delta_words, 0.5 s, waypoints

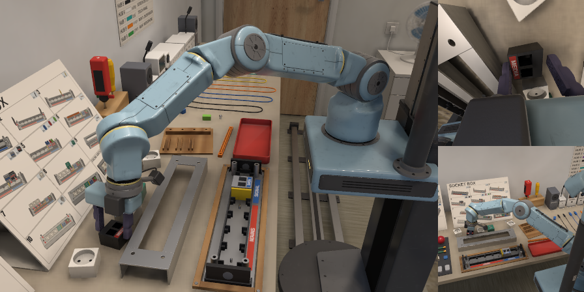R -181 527 576, -6 98 -17, -94 0 35, 54. Base. Camera 1405, 0 50 87, 100 -1 0

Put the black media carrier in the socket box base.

R up 1 tipaway 0 close 39 B500500500
